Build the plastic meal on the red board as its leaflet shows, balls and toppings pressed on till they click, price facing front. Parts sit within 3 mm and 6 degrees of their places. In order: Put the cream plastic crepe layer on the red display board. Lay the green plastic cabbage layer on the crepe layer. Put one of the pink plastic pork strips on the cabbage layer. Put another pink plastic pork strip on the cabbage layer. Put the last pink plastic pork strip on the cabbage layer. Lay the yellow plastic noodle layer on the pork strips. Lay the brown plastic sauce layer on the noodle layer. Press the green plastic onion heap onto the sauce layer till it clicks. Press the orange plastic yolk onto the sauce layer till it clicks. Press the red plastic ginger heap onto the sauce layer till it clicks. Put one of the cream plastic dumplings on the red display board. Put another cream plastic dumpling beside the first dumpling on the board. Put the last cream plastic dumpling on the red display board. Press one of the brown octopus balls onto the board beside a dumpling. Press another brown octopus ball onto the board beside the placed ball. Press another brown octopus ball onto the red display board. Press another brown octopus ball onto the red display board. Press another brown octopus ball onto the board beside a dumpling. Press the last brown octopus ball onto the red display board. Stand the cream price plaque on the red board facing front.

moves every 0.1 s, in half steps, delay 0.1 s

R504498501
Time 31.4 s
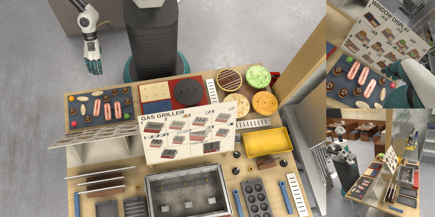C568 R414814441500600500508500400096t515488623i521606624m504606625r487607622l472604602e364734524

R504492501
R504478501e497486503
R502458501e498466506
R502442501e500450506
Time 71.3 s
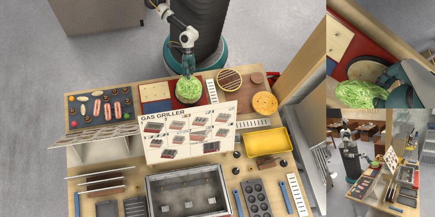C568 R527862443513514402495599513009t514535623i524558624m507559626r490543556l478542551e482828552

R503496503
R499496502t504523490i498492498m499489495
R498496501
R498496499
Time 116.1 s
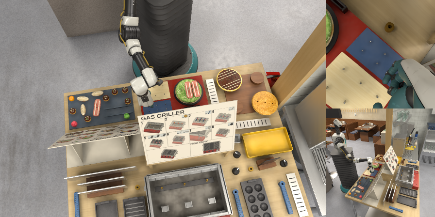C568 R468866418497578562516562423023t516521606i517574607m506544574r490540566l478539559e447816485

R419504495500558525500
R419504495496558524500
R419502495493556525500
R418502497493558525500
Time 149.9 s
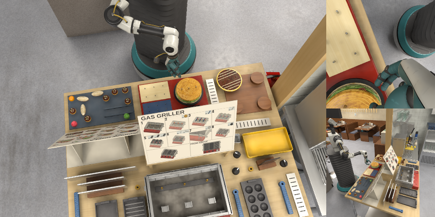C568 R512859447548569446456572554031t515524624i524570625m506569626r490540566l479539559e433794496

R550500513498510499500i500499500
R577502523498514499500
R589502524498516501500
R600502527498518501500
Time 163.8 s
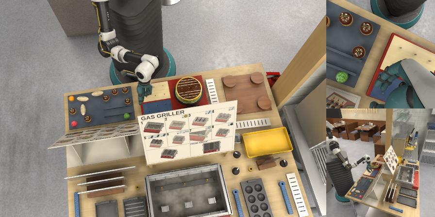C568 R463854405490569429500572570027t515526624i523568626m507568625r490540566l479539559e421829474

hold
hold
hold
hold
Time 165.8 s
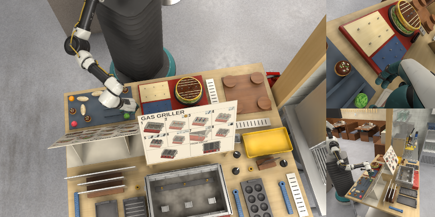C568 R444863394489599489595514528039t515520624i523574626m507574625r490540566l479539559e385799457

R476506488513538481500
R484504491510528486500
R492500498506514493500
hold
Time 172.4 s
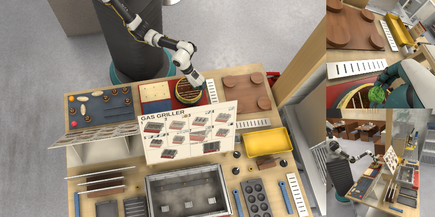C568 R538859431501600500582500442024t516526624i524565626m507565625r490543556l478542551e462828498

R498508501
R499506502
R499506504
R499508504t501513497
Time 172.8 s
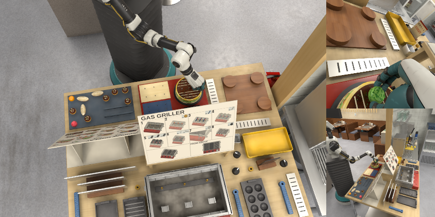C568 R538860431501600500582500442024t516526624i524565626m507565625r490543556l478542551e462829498

R499510502t501515496i499492498m500494498
R499504502t501512497i499493498m500495498
hold
Rt501514496
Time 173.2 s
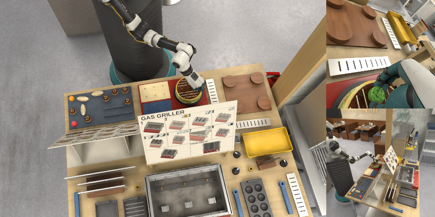C568 R538862431501600500582500442024t516526624i524565626m507565625r490543556l478542551e461829498

Rt501516496i498492498m499494498
Rt501517496i498491498
Rt500509498i499495499m500497499
Rt500499500i501500500m501500500
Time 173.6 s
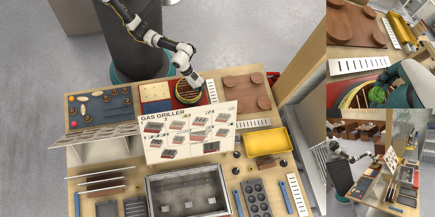C568 R538862431501600500582500442025t515525624i524566626m507566625r490543556l478542551e461829498

Rt500497500i501502500m501502500
Rt500496500i500504500m500504500
R499498502t500495500i499507500m500506500r500499502l500499501
Ri499507499r500500504l501497503
Ri500506499r500499504l500499504
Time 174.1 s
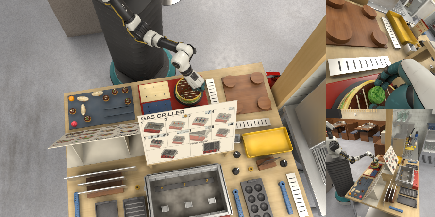C568 R538863431501600500582500442036t515521624i523572625m507572625r490542558l478540552e461829498

Rt500499500i500503500l500499503
R499490502i500499500r500497504l501499505
R499480502m499500500r500498504
R499470504t500501500i500498500r500499505l501500504
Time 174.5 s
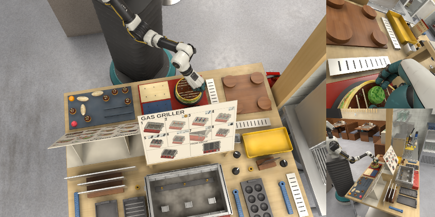C568 R538861431501600500582500442038t515520624i523573625m507572625r490540563l479539558e461829498

R498468506r500500502
R494474509r500500502
R486482513
R479492517
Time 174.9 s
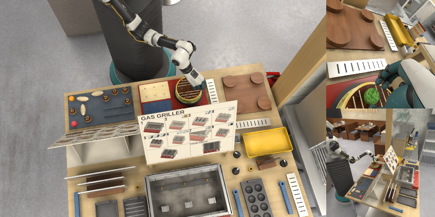C568 R536857432501600500582500442037t515521624i523573625m506572625r490540566l479539560e461829498

R476496519
R481502516
R489506511
R496510507
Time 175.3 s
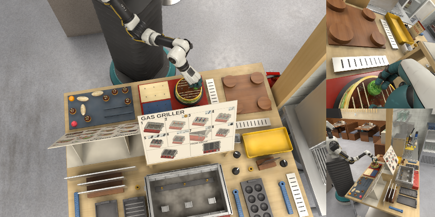C568 R533857434501600500582500442037t515521624i523573625m506572625r490540566l479539560e458832501

R499510504
R499514502
R499518502
R499524504
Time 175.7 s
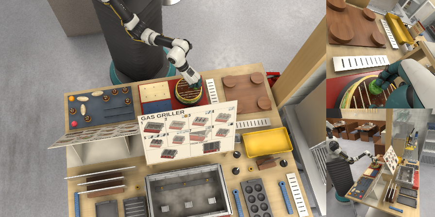C568 R533858434502600499582498442036t515521624i523571625m506571625r490540566l479539560e458832501

R497530503i501502501m501502501
R497532503503500505500
Ri501504502
R497520505m500504502
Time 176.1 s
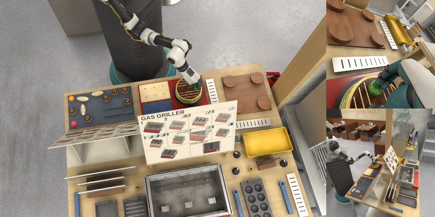C568 R533858434504600498582496442035t515521624i524570624m507570624r490540566l479539560e457832501

R497502505i500505502
R499478504
R501452502i500504501m500502501
R501444502i500501500m500500499
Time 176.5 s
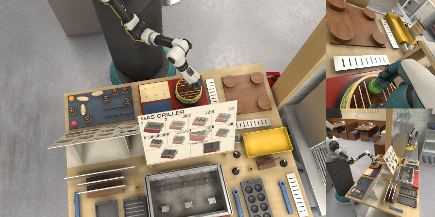C568 R533855434501600500582499442039t515521624i524575626m506574626r490540566l479539560e459831500

R499464504i500498499m500499499
hold
Rm500499500
hold
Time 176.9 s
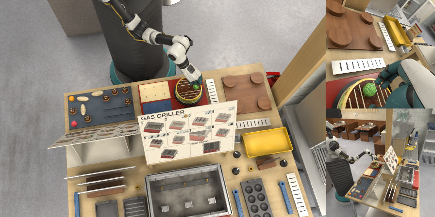C568 R532850435500600500582500442038t515521624i524573625m506573625r490540566l479539560e460830500

hold
B499498494
B496495484
R497496503 B494492472
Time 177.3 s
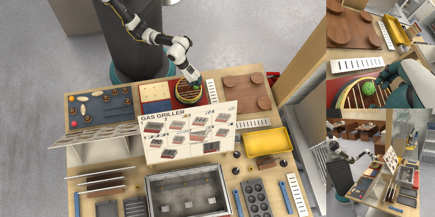C568 R529851432500600500580500441037t515521624i524573625m506573625r490540566l479539560e458830499

B491489461
B489485451
B487483443
B485481435
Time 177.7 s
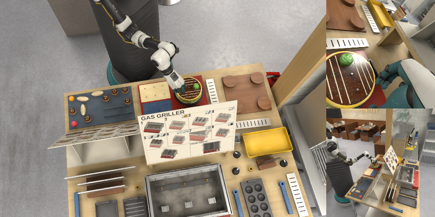C568 R503850420500600500571500430037t515521624i524573625m506573625r490540566l479539560e442831496

B483479428
B482478424
B481478421
B481478422
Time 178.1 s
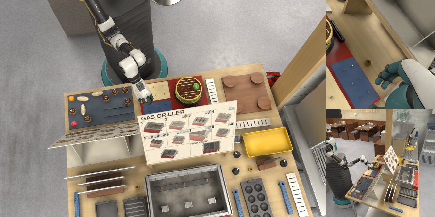C568 R458850407501600500554500416037t515521624i524573625m506573625r490540566l479539560e416831495

B481477421
B482478425
B484479429
B485481436
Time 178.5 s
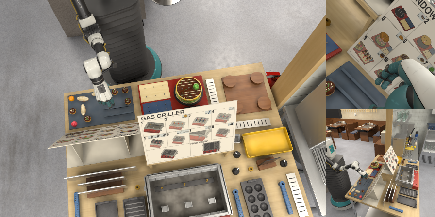C568 R412850405501600500534500406037t515521624i524573625m506573625r490540566l479539560e390830500

B487484443
B489486452
B491489462
B494492474
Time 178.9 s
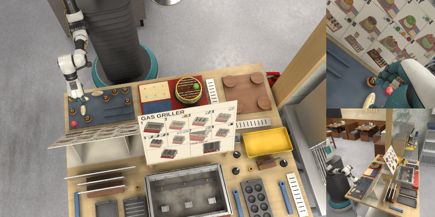C568 R382850410501600500520500402037t515521624i524573625m506573625r490540566l479539560e374830507

B497496485
hold
hold
hold
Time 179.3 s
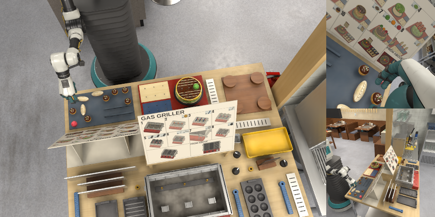C568 R377850411501600500517500401037t515521624i524573625m506573625r490540566l479539560e372830508

hold
hold
hold
hold
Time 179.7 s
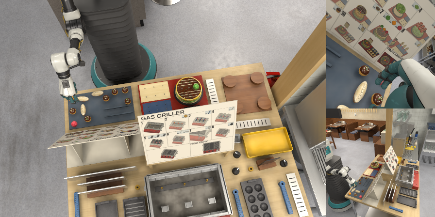C568 R377850411501600500517500401037t515521624i524573625m506573625r490540566l479539560e371830508

hold
R487508511500494500500m500501500
R470522521500488500500
R451534528500482500500
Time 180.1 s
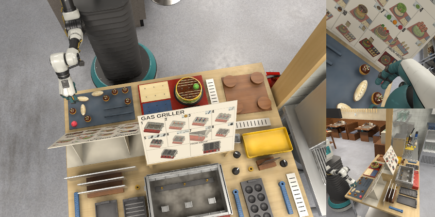C568 R374853413500600500521500402038t515521624i524573625m506573625r490540566l479539560e368832510

R444540533500478500500
R439544533499476502500
R443544535499476502500
R455534527500480500500
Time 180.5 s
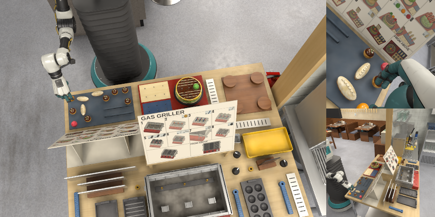C568 R362862419499600500536500407038t515521624i524573625m506574625r490540566l479539560e352836517

R470522521501486498500
R485508510
hold
hold
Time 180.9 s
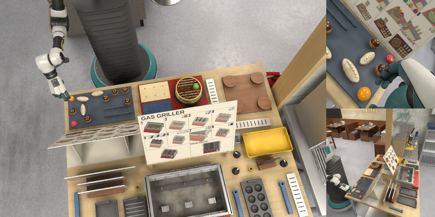C568 R357865421500600500542500409038t515521624i524573625m506574625r490540566l479539560e346836519

R513522497
R522548494498500501500
R520556493
R509544496
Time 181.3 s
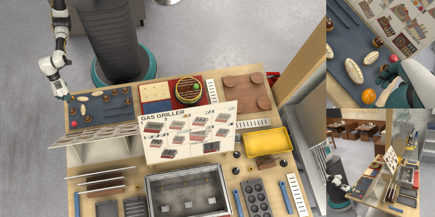C568 R360873420500600500542500409038t515521624i524573625m506574625r490540566l479539560e350837520

R502530501
R501520502
R501506502
hold
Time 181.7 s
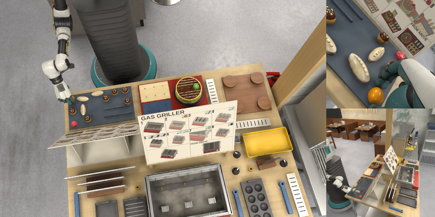C568 R360878420500600499542499409037t515521624i524573625m506573625r490540566l479539560e350837520

Rt500505500i500495500m500495500
hold
Ri500495500m500495500
Rt500505500i500495500m500495500
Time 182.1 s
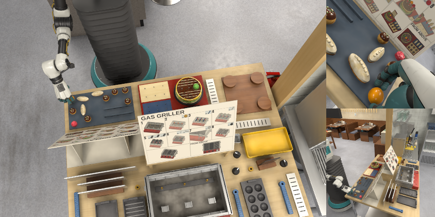C568 R360878420500600499542499409030t515523624i524568625m506569625r490540566l479539560e350837520

Ri500495500m500495500
Rt500505500i500495500m500495500
Rt500501500i499500500m500495500
Rt500505499i499498499m500499499
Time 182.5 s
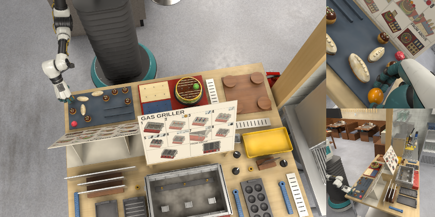C568 R360878420500600499542499409025t515524625i524565626m506564626r490540566l479539560e350837520

Rt501511497i499495498m500497498r500500498l500500498
Rt501517496i499492498m500495497r500500497
Rt502518495i499492498m499493497r500500497l501500497
R501492502r500500497
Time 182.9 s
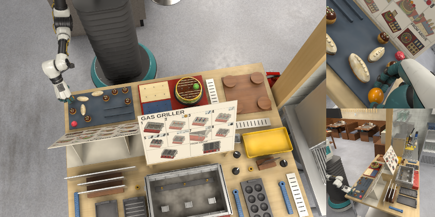C568 R360878420500600499542500409023t515526624i524564625m506563625r490540564l479539558e350837520

R501480502i499491498r500500497l501500497
R502454501t502516496r500500497
R501436504i499490497r500500497l500500498
R497440526r500500497l500500498
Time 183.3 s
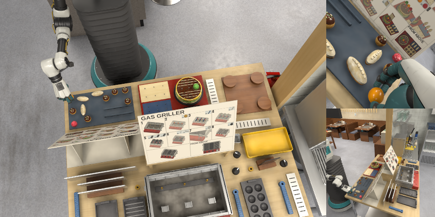C568 R360871420500600499542499409022t515527624i524564626m506563625r490540560l479539554e350837519

R494458544
R496478538r500501498l500501498
hold
hold
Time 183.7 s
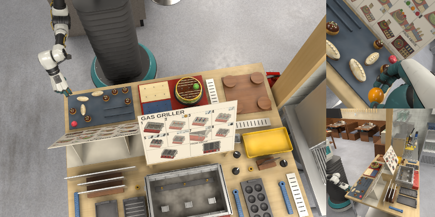C568 R359865426500600499542499409022t514527624i524564626m506563625r491540557l479540552e347838524

Rr499501499l500501499
hold
hold
Rr500502499
B501503507
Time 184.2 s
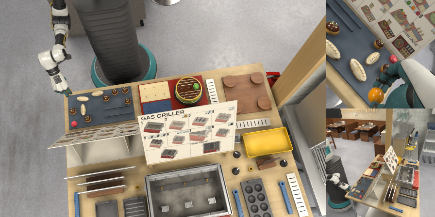C568 R359866426500600499542499409022t514527624i524564626m506563625r490541557l478541551e347838524

B502508518
B504513531
B506518543
B507522554
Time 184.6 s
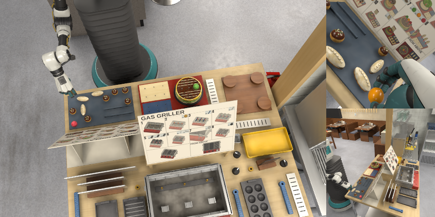C568 R372865423500600499548499412022t514527624i524564626m506563625r490543556l478541551e356838519

B508526563
B508530570
B508532575
B509532578
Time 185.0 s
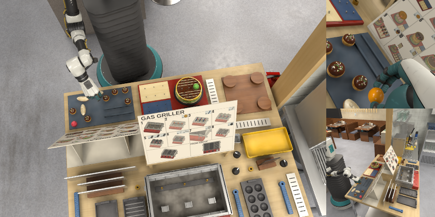C568 R412866419500600499564500423022t514527624i524564626m506563625r490543556l478541551e379838509

B509532577
B508531574
B508529570
B507525561
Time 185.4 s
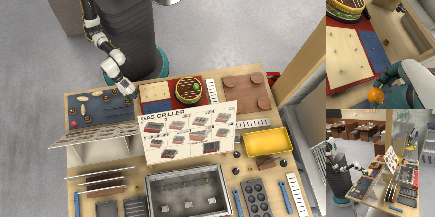C568 R459866424500600499580500440022t514527624i524564626m506563625r490543556l478541551e405838504

B506522552
B505518542
B504513531
B502507517
